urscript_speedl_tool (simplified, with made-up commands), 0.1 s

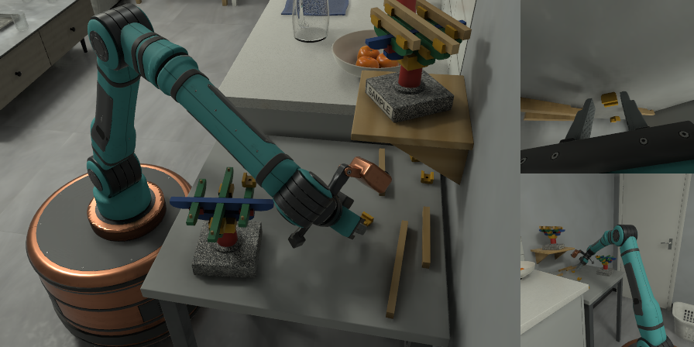R 147 773 750, 50 75 43, -66 0 75, 40. Base. Camera 805, -4 64 77, 100 7 0

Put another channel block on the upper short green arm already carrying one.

speedl(in_tool([-0.034, 0.007, 0.052, 0.00, 0.00, 0.00]), a=5)
rq_move(161)
set_base([0.000, 0.000, 0.00])
